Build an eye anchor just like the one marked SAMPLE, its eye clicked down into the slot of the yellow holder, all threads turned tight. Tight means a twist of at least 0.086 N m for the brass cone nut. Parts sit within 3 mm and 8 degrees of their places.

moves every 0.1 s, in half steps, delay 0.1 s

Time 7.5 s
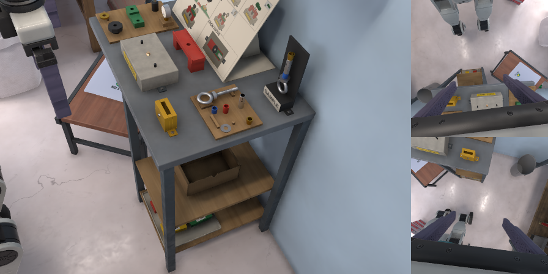C551 R437626380500600500547500412128e400548315 L412638459500600500453500588128e358585509

hold
B502500497
B507500488
B514500477
R503502499 L503502499 B522499466
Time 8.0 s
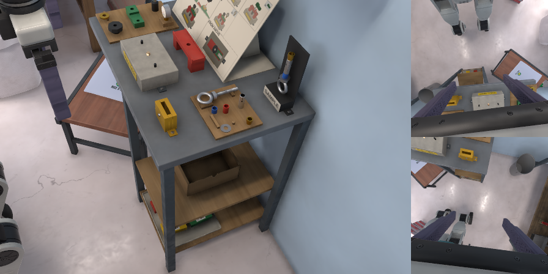C551 R437626378500600500545500411128e400548315 L415638457500600500455500589128e361585509

B528499455
B533498446
R501500498 L501500498 B537498439
B541498433
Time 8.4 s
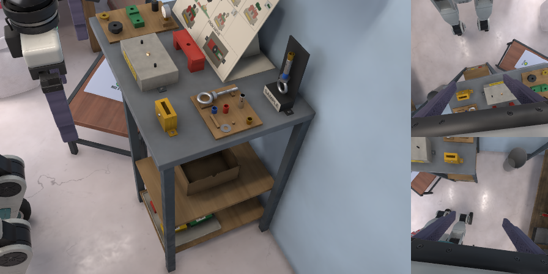C551 R445626366500600500531500405128e399548309 L435638448500600500469500595128e386585507

B544497428
B546497425
L501500498 B546497425
R498500499 L501500498 B545497426
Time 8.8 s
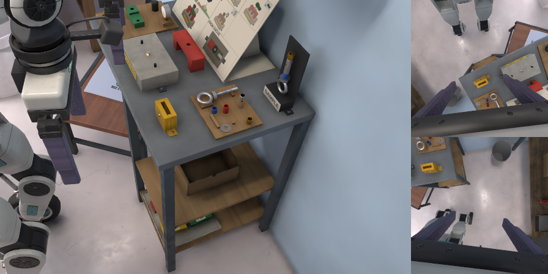C551 R454626346500600500509500400128e395548301 L462638428500600500491500600128e427585497

R498500499 B544497428
B541497432
B538497439
B533498447
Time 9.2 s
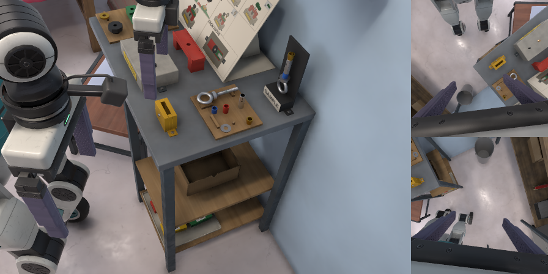C551 R457626325500600500487500401128e390548294 L483638403500600500513500599128e464585478

B527499455
B521500465
R499498502 L498498504 B514500476
B507500488
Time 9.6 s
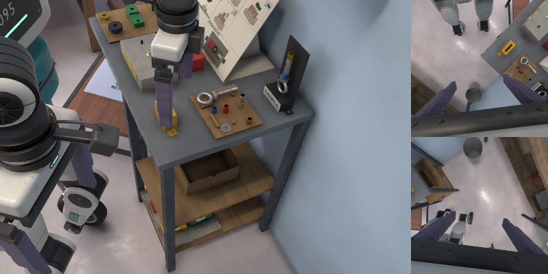C551 R457626313500600500474500403128e386548290 L492638387500600500526500597128e486585461

hold
R499500502
L499500502
hold
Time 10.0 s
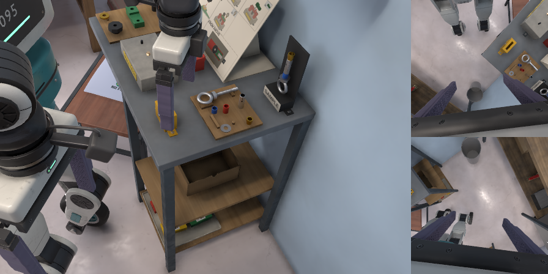C551 R456626312500600500473500404128e385548290 L493638386500600500527500596128e489585459

R500500500
hold
hold
L506512516501496503460
L513528534499490506460
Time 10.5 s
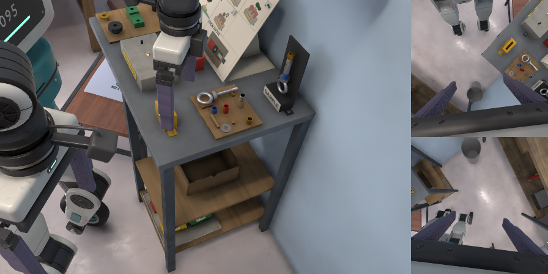C551 R456626312500600500473500404128e385548290 L493638386500600500526500596128e489585459

L519542550498486510460
L522550563499484513500
L525556571498482514460
L526560573500480515460
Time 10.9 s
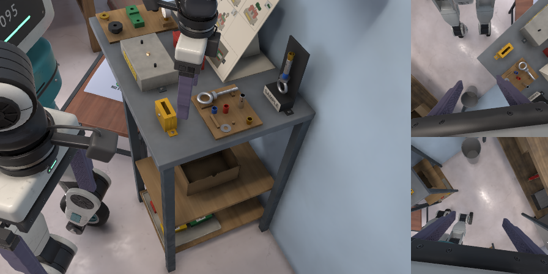C551 R456626312500600500473500404128e385548290 L498648398492600499515503599081e489592470

L527560576500480515467
L528560574500480515500
L528560574500480515500
L526560573499480513500
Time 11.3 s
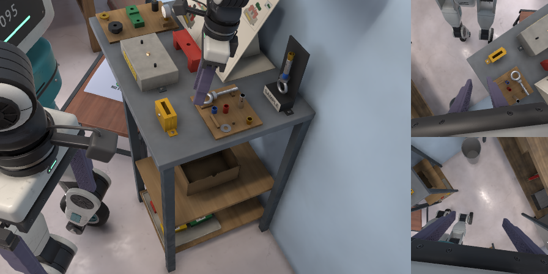C551 R456626312500600500473500404128e385548290 L504662415480598496499504600040e487601485

L528560574499480513500
L527560576500480515500
L528560574500480515500e486518526
L528560574500478513500
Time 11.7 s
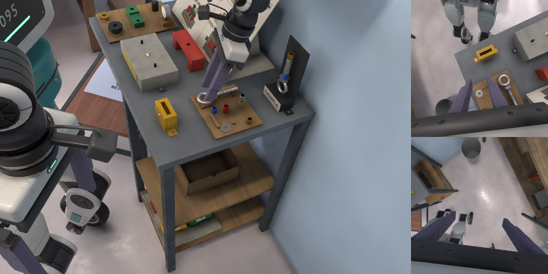C551 R456626312500600500473500404128e385548290 L510675432469595491483504598040e483608494

L528558572499478513500
L527558572499480513500
L526554567499482513500
L523548559499484511500
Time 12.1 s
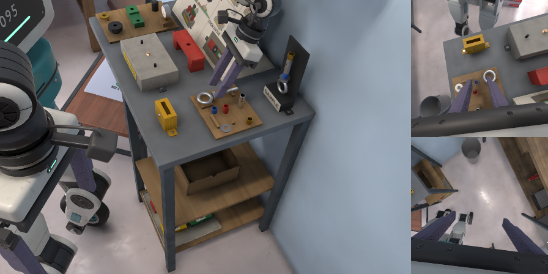C551 R456626312500600500473500404128e385548290 L517688448461591484467502594040e480613498

L517538545501488507500
L513526530502492505500
L506514516
L502504505
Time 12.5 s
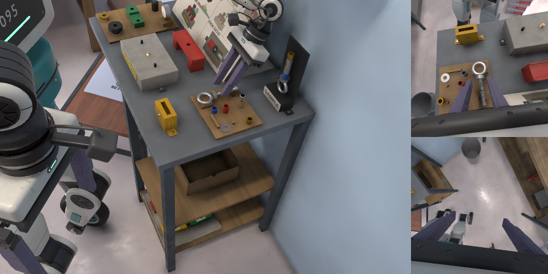C551 R456626312500600500473500404128e385548290 L521696457457588481459500591040e481618495

hold
hold
L501500498
hold
hold
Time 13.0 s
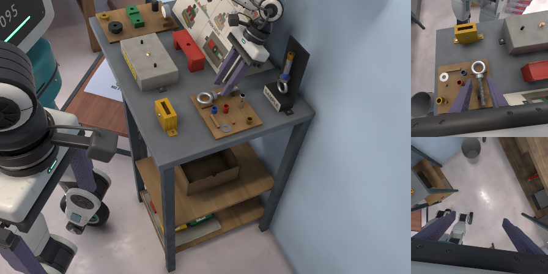C551 R456626312500600500473500404128e385548290 L521696457457588481459500591040e481618495

L500500500
L500502500500500500484
L499514502
L499528502
L499530502
L499524502
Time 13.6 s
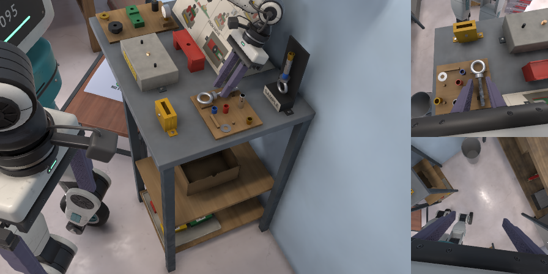C551 R456626312500600500473500404128e385548290 L521699457457588481459500591024e481619494

L501514503
L500504500
hold
L500500500500500500476
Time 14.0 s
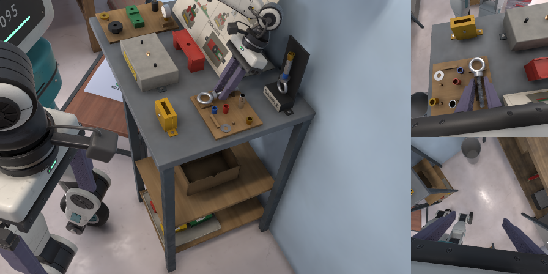C551 R456626312500600500473500404128e385548290 L520702457457588481459500591024e481621493

hold
hold
hold
L500496500
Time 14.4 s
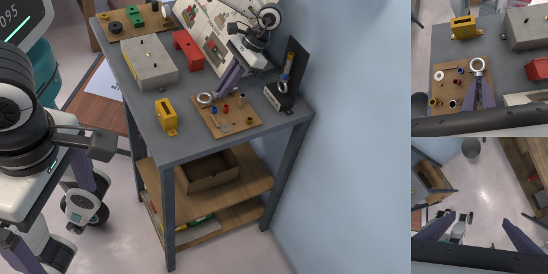C551 R456626312500600500473500404128e385548290 L520702457457588481459500591011e481621493

L500482500
L498462499
L490442493
L480430486498500504500
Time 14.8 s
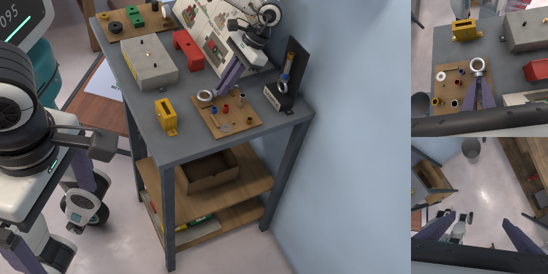C551 R457626312500600500473500404128e385548290 L520698457457588481459500591010e481619495

L468438479494500513500
L454452470489500524500
L439460461484498530500
L427460453483498532500
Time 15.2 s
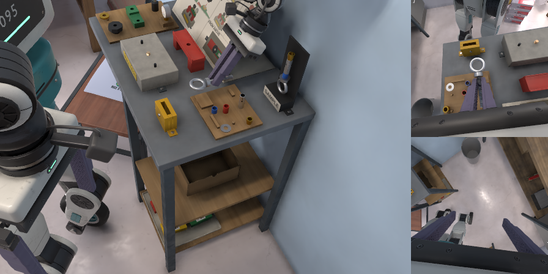C551 R456626312500600500473500404128e385548290 L513685453450584478459500591010e480615498

L421458451485500533500
L422458449485500533500e496508505
L424460450485500533500e496508505
L427460453486500531500
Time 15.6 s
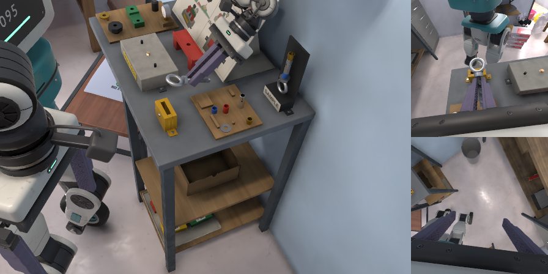C551 R456626312500600500473500404128e385548290 L496676442432566469459500591010e478617500

L439466461486500526500
L456474471494496522500
L477488483529478529500
L494498495563460535500
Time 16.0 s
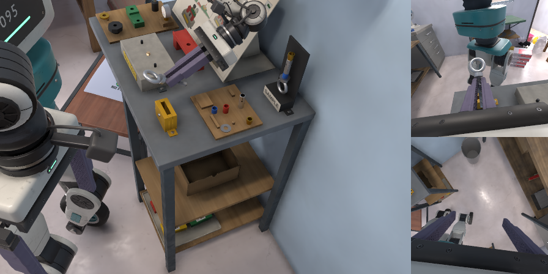C551 R456626312500600500473500404128e385548290 L483669434421549464458498591010e477620502

L501502498577452538500
L500504500579452538500
L500504500579454538500e506478496
L500504500581452539500
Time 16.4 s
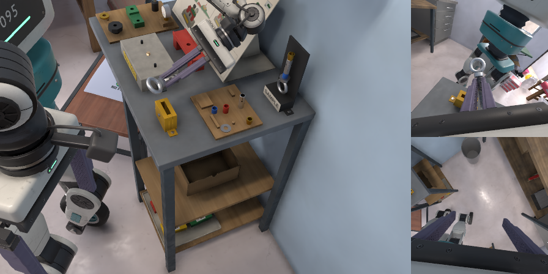C551 R456626312500600500473500404128e385548290 L482669433420547463440442555010e478617501

L500502500581452539500
L499502502579452538500
L500502500579452538500
L500502500579452538500
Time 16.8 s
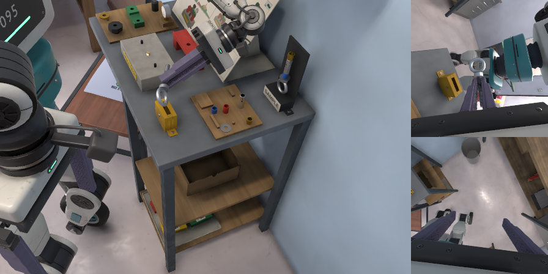C551 R456626312500600500473500404128e385548290 L482670433420547463455412486010e479613500

L500502500579454538500
L500504500581454539500e506478492
L501502498581452539500
L500502500579452538500
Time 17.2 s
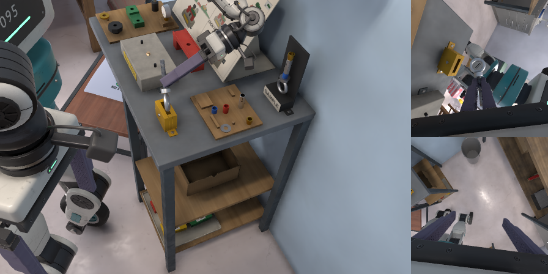C551 R456626312500600500473500404128e385548290 L482671433420547464495434425010e480610499

L500502500579452538500
L500502500574456536500
L502502501547474522500
L502502501516492507500
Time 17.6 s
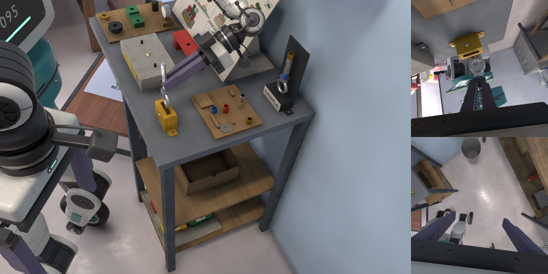C551 R456626312500600500473500404128e385548290 L482671433420547463538492408010e481606498

L500502500
hold
hold
L499500502
hold
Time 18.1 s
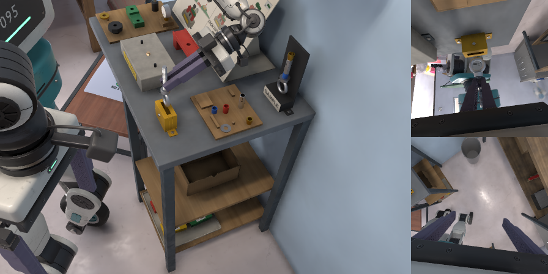C551 R456626312500600500473500404128e385548290 L482672433420547464541500409010e482606497

L500500500
hold
hold
L500510500
L500522500500498500500
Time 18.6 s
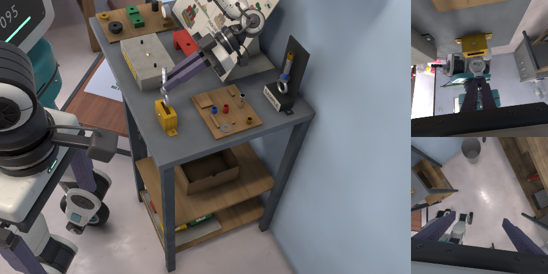C551 R456626312500600500473500404128e385548290 L482672433420547464541500409010e482606497

L500524500
L500526500
L500532500e506512487
L500538500e507514484
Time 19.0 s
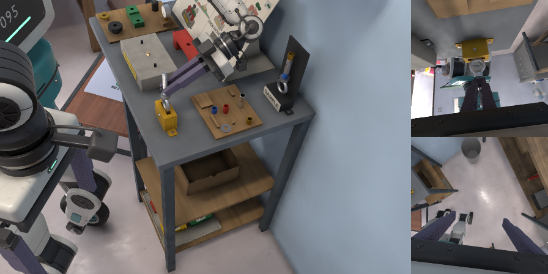C551 R456626312500600500473500404128e385548290 L482677433420547463542500409010e482609496

L500540500
L500536500
L500528500
L500520500
